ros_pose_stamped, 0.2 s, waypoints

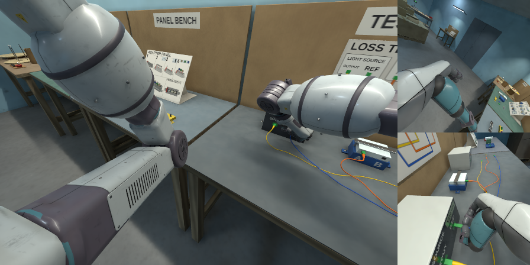R 929 -32 47, 59 6 -80, -21 -95 -22, 0, tips 23 46 134, 27 67 135, 8 56 79. L 395 573 447, 58 70 -42, 77 -63 0, 119, tips 21 14 152, 30 -130 154, 6 -130 154. Base. Camera 254 43 446, 71 40 -58, 49 -87 0
right_pose: {position: {x: 0.9290, y: -0.0322, z: 0.0469}, orientation: {x: -0.940, y: 0.133, z: -0.305, w: 0.073}}
right_gripper: {position: 0.0000}
right_thumb: {thumb_x: 0.0234, thumb_y: 0.0461, thumb_z: 0.1335}
right_index: {index_x: 0.0275, index_y: 0.0674, index_z: 0.1354}
right_middle: {middle_x: 0.0085, middle_y: 0.0559, middle_z: 0.0794}
left_pose: {position: {x: 0.3953, y: 0.5735, z: 0.4465}, orientation: {x: -0.760, y: -0.360, z: -0.489, w: 0.231}}
left_gripper: {position: 0.1190}
left_thumb: {thumb_x: 0.0214, thumb_y: 0.0135, thumb_z: 0.1519}
left_index: {index_x: 0.0299, index_y: -0.1296, index_z: 0.1536}
left_middle: {middle_x: 0.0058, middle_y: -0.1301, middle_z: 0.1545}
base: {forward: 0.0000, left: 0.0000, turn_left: 0.000}

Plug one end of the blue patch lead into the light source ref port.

right_pose: {position: {x: 0.9281, y: -0.0327, z: 0.0469}, orientation: {x: -0.940, y: 0.134, z: -0.305, w: 0.072}}
right_thumb: {thumb_x: 0.0255, thumb_y: 0.0526, thumb_z: 0.1305}
right_index: {index_x: 0.0286, index_y: 0.0604, index_z: 0.1314}
right_middle: {middle_x: 0.0085, middle_y: 0.0558, middle_z: 0.0788}
left_pose: {position: {x: 0.3957, y: 0.5733, z: 0.4465}, orientation: {x: -0.761, y: -0.359, z: -0.489, w: 0.231}}
left_thumb: {thumb_x: 0.0213, thumb_y: 0.0135, thumb_z: 0.1519}
